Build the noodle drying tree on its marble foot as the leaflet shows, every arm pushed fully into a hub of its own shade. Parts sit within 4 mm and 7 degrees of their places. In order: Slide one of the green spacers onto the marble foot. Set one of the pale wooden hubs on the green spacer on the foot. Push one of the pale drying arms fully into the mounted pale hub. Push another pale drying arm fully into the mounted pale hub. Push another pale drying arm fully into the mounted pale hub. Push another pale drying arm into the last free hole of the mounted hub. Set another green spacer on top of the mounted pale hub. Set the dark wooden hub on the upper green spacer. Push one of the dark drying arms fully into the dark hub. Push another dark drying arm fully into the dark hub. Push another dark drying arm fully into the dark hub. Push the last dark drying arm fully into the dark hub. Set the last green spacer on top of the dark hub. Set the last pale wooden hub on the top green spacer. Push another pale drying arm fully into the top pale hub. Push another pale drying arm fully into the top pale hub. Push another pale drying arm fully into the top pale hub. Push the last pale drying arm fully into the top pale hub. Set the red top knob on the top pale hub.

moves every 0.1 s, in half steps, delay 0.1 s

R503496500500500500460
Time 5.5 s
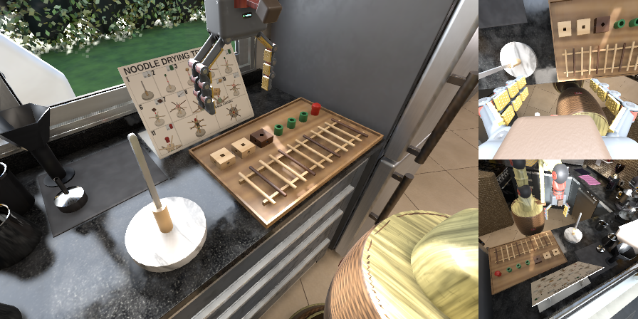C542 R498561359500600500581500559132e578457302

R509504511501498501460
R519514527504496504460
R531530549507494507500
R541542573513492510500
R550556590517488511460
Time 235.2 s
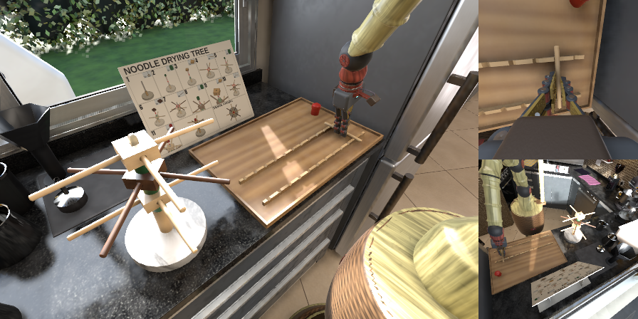C542 R589628429518597514576477561008e586481351

R496446496500498500500
R483420489500490500500
R463414481499478501500
R433422469499462501500
R406438459497448503500
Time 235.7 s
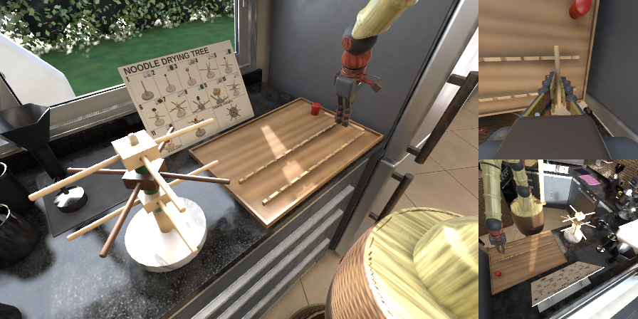C542 R586615427516597516571478567008e586473342

R390450452494438503500
R385454450494436503500
R385454450494434503500
R385452450494434503500
R385454450492434503500
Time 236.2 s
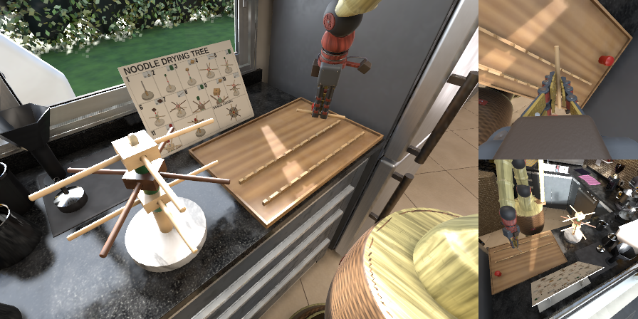C542 R558601415506598519526480594008e581465327

R385454450493434502500
R385454450493434502500
R385452450493434502500
R385452450494432500500
R386454451494432500500
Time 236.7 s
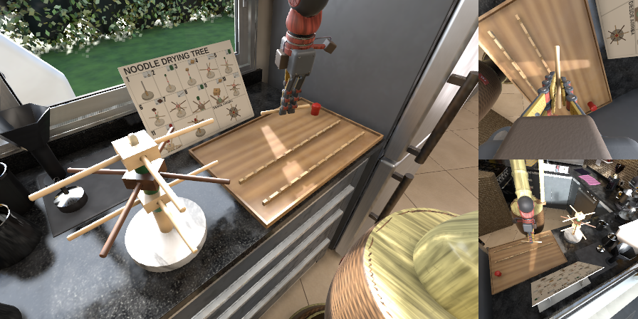C542 R528589402496599514469485594008e576462318

R386454451493434499500
R387454450493434499500
R386454451496434499500
R387456450496434499500
R387458450497434497500
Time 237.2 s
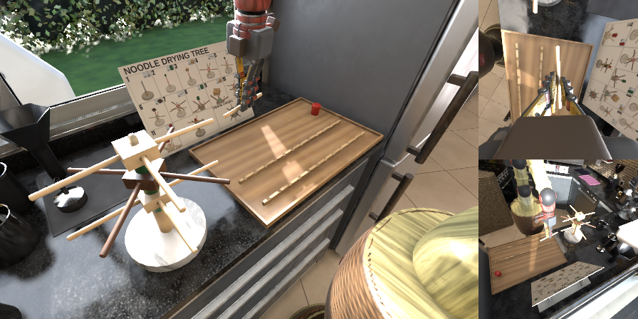C542 R498578389493600506420490560008e568462317

R386462448497434497500
R385468450497432497500
R385472450499434496500
R385476450499434496500
R383482448500434497500
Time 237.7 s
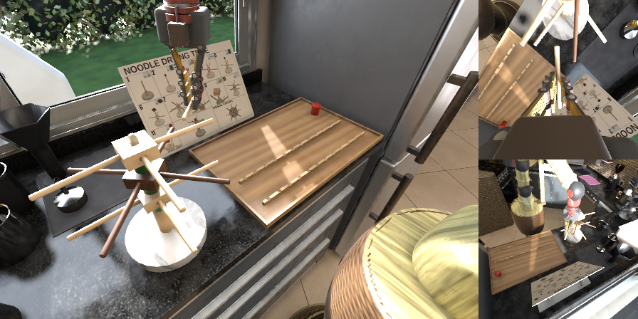C542 R467569375495600501400495504008e553466319

R386488448500436497500
R393492450500438497500
R414496453501448499500
R440498456500460500500
R470496460501472501500
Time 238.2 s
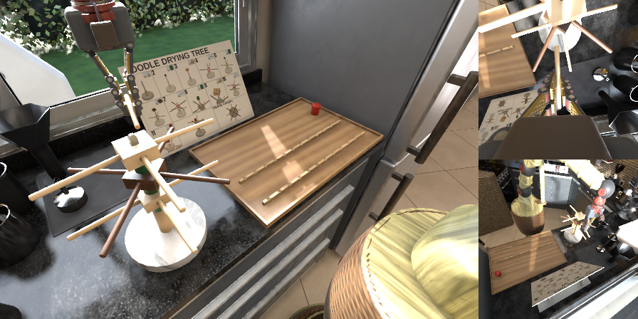C542 R438566362500600500413500450008e533476319

R491494463501482501500
R506494467499490501500
R512496473
R510498484500498500500
hold
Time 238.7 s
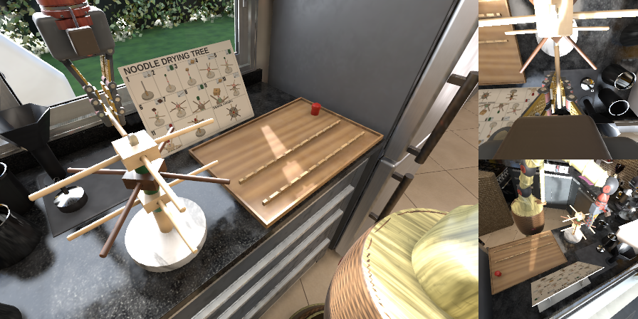C542 R435566352500600500422500437008e532475315

hold
hold
hold
hold
R507494498
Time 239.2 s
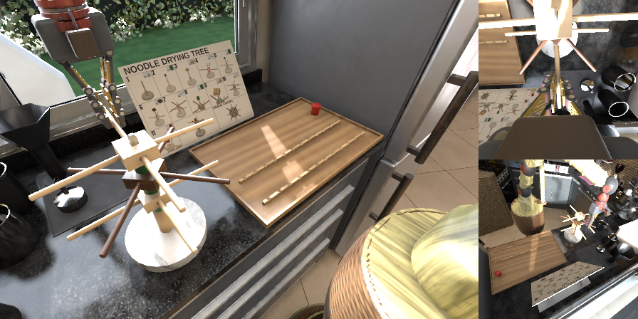C542 R435566352500600500423500437008e532475315

R508494500
hold
R506496500
hold
hold
hold
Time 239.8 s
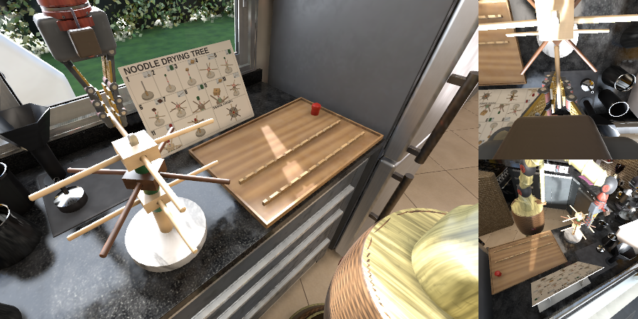C542 R435566352500600500423500437008e532475315

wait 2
R506498500
R508498494
R511498491
R510496490
R510496493
R508496494
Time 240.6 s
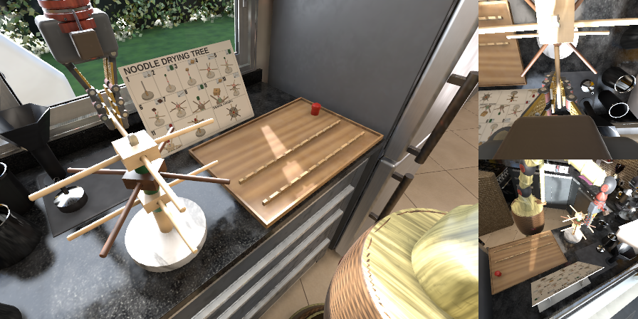C542 R437566351500600500423500437008e534474314

R508496494
R507496493
R508496491
R510496490
R513496490
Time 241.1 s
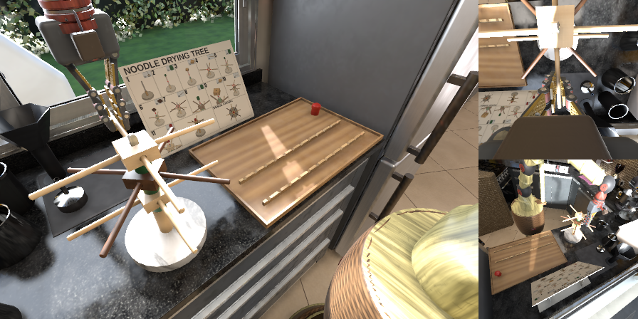C542 R438566349500600500423500437008e535473313

R513496490
R508496491
R507498493
R508498494
R508496494
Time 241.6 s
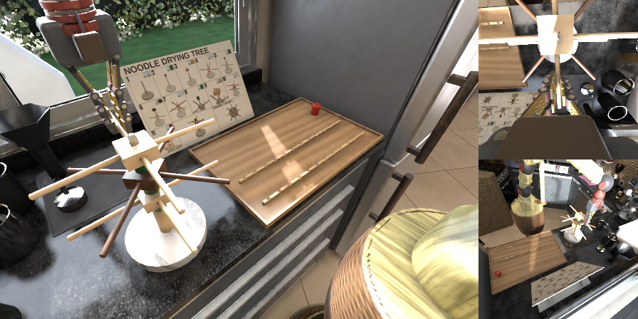C542 R440566347500600500423500437008e536472312

R507496496
R506496497
hold
hold
R506496497500500500513
hold
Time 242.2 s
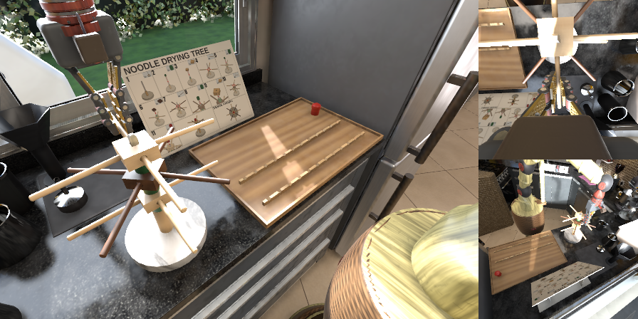C542 R440567346500600500423500437008e537471311

hold
hold
hold
hold
hold
hold
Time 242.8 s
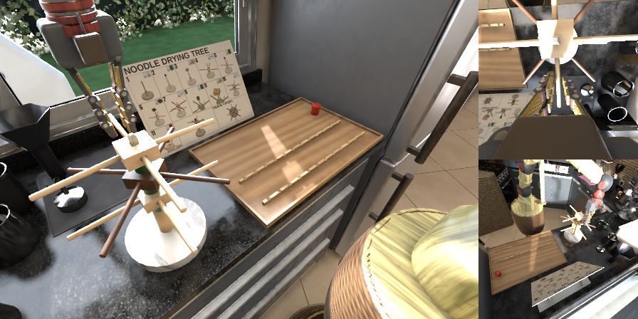C542 R440566346500600500423500437022e537471311

hold
hold
hold
R504472499
R506450500
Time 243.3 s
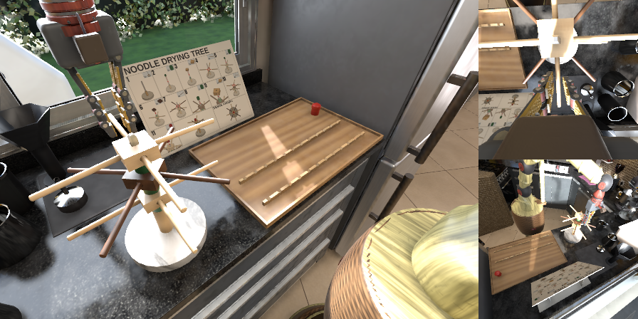C542 R440566346500600500423500437022e537471311

R511440508499506501500
R526452519499514499538
R546476536494528497500
R565504551493540496500
R583524566493552496500
